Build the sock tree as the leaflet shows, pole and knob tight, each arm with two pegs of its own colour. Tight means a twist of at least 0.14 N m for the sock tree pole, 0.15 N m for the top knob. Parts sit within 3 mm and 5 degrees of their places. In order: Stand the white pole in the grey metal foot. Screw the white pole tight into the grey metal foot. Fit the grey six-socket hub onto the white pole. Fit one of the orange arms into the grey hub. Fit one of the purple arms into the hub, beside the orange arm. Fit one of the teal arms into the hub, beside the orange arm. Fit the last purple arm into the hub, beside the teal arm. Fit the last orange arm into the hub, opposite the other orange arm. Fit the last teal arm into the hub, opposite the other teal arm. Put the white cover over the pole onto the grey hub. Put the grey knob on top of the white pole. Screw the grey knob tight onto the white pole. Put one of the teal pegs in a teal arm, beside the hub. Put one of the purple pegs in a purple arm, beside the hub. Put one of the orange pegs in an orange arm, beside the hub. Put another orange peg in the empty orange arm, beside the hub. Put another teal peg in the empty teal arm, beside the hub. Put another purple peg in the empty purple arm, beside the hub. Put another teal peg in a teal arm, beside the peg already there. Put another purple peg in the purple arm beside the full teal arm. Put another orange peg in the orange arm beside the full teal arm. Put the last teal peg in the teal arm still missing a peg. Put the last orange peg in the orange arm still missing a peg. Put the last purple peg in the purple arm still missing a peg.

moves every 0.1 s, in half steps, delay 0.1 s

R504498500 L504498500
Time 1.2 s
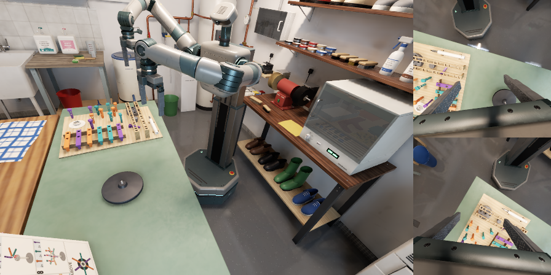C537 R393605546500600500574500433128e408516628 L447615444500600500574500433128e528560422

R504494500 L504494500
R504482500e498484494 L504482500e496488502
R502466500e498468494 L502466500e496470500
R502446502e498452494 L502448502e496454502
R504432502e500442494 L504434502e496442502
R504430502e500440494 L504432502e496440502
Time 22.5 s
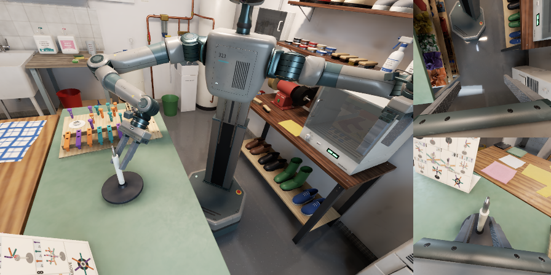C537 R426644376462573442416500555042e387579468 L645586362500600500591500540128e698552419

R502498502520476489500
R504498500539456481500
R504496500555438476500
R504490500565430476500
R504486500571424480500
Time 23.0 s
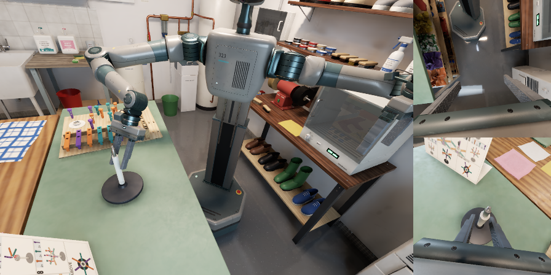C537 R426644376488591461403498524042e384568470 L645585362500600500591500541128e698552419

R502482502578418488500
R502480506580418494500
R502482508560436498500
hold
hold
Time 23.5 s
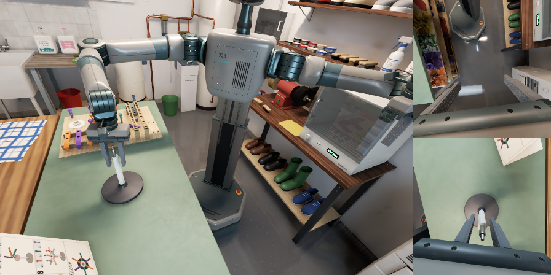C537 R426641375500600498402500481042e390559453 L645586361500600500591500540128e698552419

R498498508504496500500 L498496506500500500500
R498498506
hold
hold
hold
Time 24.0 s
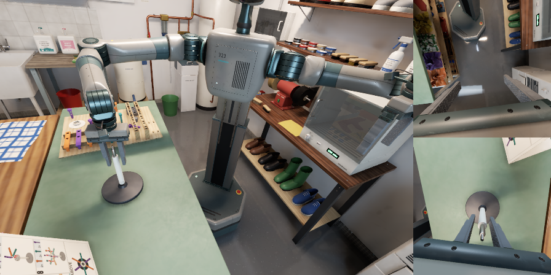C537 R426641376501600500402501479042e390559452 L645586361500600500591500540128e698552419

hold
R500500502
hold
hold
hold
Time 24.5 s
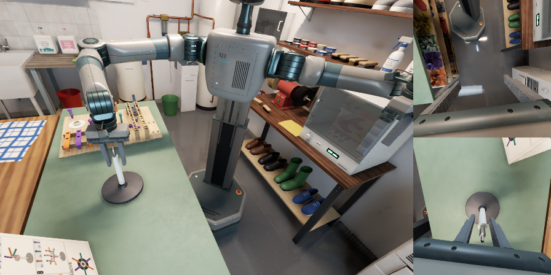C537 R426641376500600500402501479042e390559452 L645586361500600500591500540128e698552419

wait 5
R498498504
R496498506498500502471
hold
hold
R500498504500500500500
R500498504500508500500
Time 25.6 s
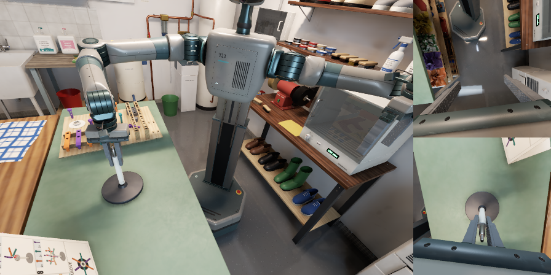C537 R426641376500600500402500479021e390559453 L645586361500600500591500540128e698552419

R500498504500544500500
R500498504500588500500e502498496
R500498504500624500500
R500498504500640500500
R500498504500646500500
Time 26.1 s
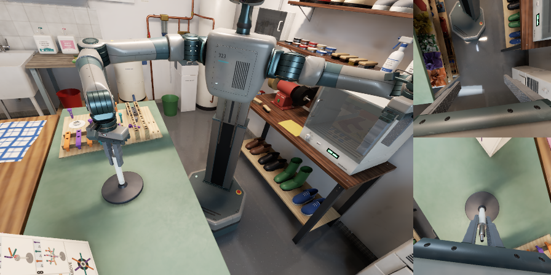C537 R426641376500600500410500544021e390559453 L645586361500600500591500540128e698553419

R500498504500646500500e502504496
R500498504500646500500
R500498504500646500500
R500498504500646500500
R500498504500646500500e502506498
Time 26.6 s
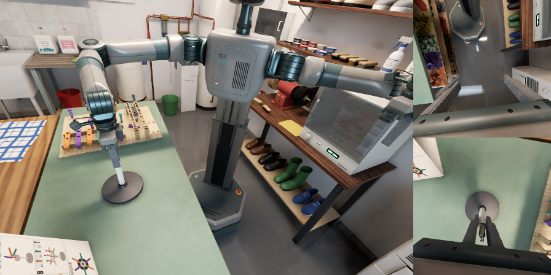C537 R426641376500600500480500598021e390561453 L645586361500600500591500540128e698553418

R500498504500646500500
R500498504500646500500
R500498502500646500500e502502496
R500498502500646500500
R500498502500646500500
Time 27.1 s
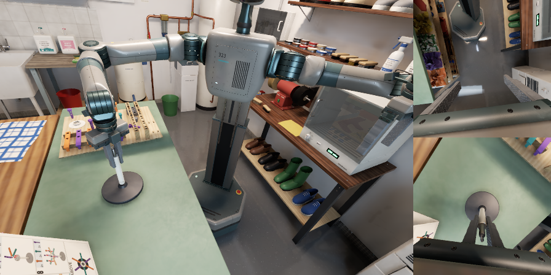C537 R426641376500600500579500561021e390561453 L645586362500600500591500540128e698553419

R500498502500646500500
R500498502500646500500e502508498
R500498502500646500500
R500498502500646500500e502504498 L500498504
R500498502500646500500
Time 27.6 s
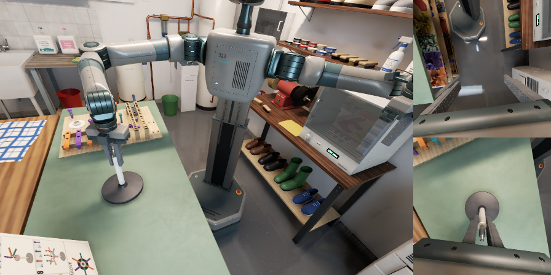C537 R426641376500600500597500474021e390563453 L645585362500600500591500540128e698552419

R500498502500646500500e502500496
R498498502500646500500
R498498502500646500500
R498498502500646500500
R498498502500646500500e502508498
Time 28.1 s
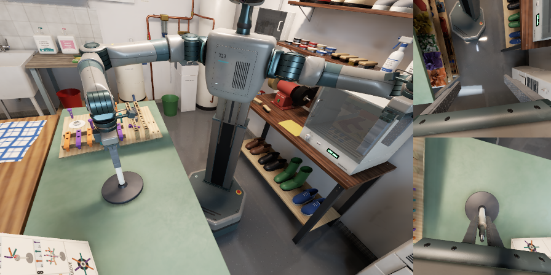C537 R426642376500600500529500404021e390564453 L645586362500600500591500540128e698553419

R498498504500646500500
R498498504500646500500
R498498504500640500500e502506498
R498498504500602500500
hold
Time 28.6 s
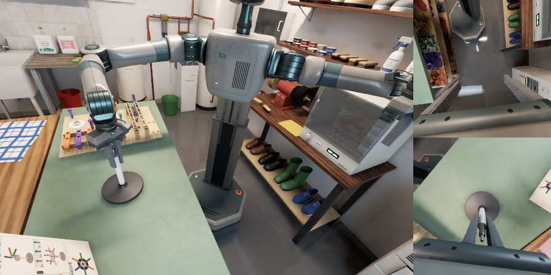C537 R426642376500600500438500421021e390565454 L645586361500600500591500540128e698552419

R500498504500522500500
hold
hold
hold
R498498504500500500513
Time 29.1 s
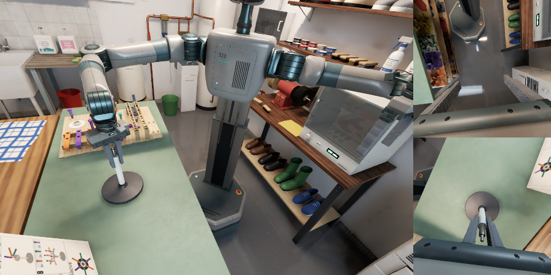C537 R426642376500600500431500428021e390565453 L645586361500600500591500540128e698552419

hold
hold
hold
R500500502500476500500
R500500502500432500500
R500500502500390500500e502494494
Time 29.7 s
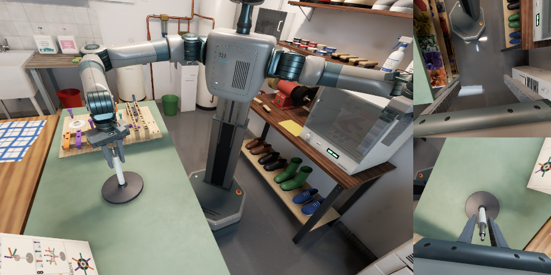C537 R426642376500600500435500424034e390565454 L645586362500600500591500540128e698552419

R500498502500364500500
R500498502500356500500
R500498502500354500500
R498498502500354500500e502494496
R498498504500352500500
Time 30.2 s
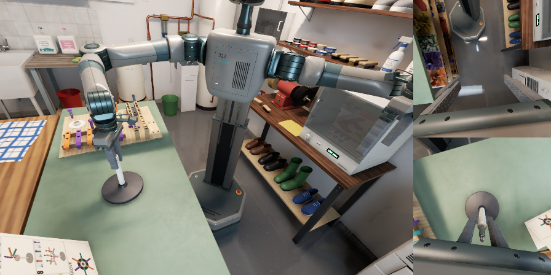C537 R426642376500600500522500402034e390564453 L645585362500600500591500540128e698553419

R498498504500352500500
R498500504500352500500e502490494
R500500502500354500500
R500498502500354500500
R500496502500354500500
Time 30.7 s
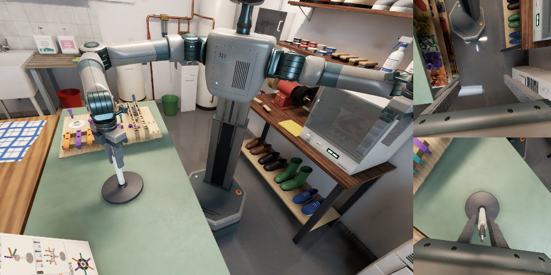C537 R426642376500600500595500468034e390563453 L645586362500600500591500540128e698553419

R498498502500352500500e502496496
R498498502500352500500
R498498502500352500500
R500500504500352500500e502490494
R500500504500354500500
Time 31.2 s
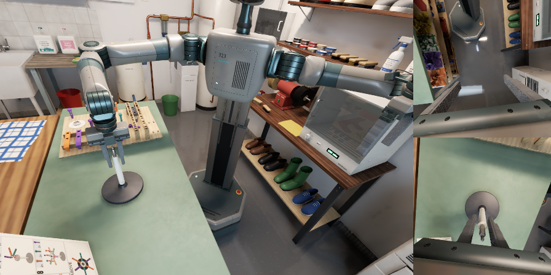C537 R426642376500600500569500572034e390562453 L645586362500600500591500540128e698552419

R500498502498354500500
R498496502498354500500
R498498502498352500500e502496496
R498498504500352500500
R500498504500352500500
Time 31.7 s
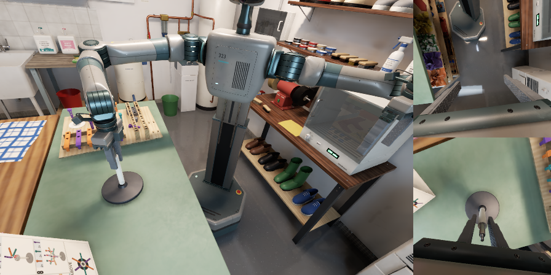C537 R426642376500600500485500599034e390560453 L645585362500600500591500540128e698553419

R500498502500352500500e502496496
R500500502500354500500
R498500502500354500500
R498500502500354500500e502496496
R498498504500352500500
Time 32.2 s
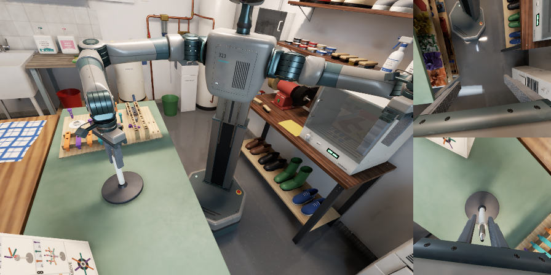C537 R426642376500600500404500529034e390560452 L645586362500600500591500540128e698552419

R500498502498376500500
R500498504500420500500
hold
hold
R500498502500498500479
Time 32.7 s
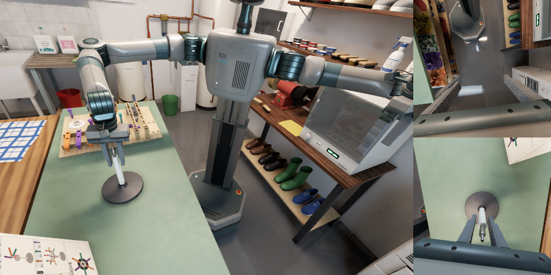C537 R426642376500600500403500474034e390559452 L645586362500600500591500540128e698552419

hold
hold
hold
R500498502500522500500
R500498502500564500500e500498500
R500498502498602500500
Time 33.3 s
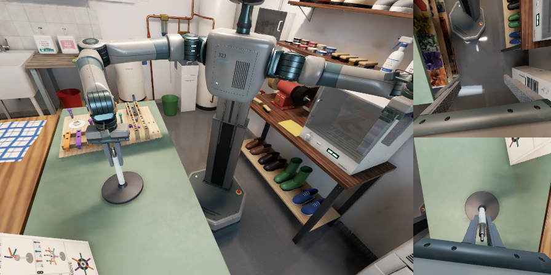C537 R426642376500600500402500479021e390560452 L645585362500600500591500540128e698552419

R500500502498626500500
R498498502498634500500e500500500
R498498502498636500500
R498498502498636500500
R500498502498638500500
